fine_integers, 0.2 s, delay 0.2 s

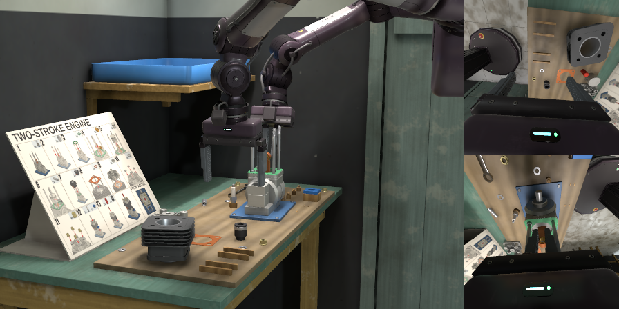R 565 -221 162, -2 36 -93, -100 -5 0, 13. L 504 214 183, 0 -10 -99, 100 -2 0, 106. Base. Camera 28 1515 475, 34 -92 -17, -94 -35 0
56460,-22121,16171,-20726,19745,3881,1263,50357,21444,18276,21866,21512,-1153,10618,0,0,0

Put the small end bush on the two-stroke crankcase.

56605,-24674,17601,-20271,20309,3567,1263,50361,21463,18265,21869,21515,-1154,10618,-1,-2,2
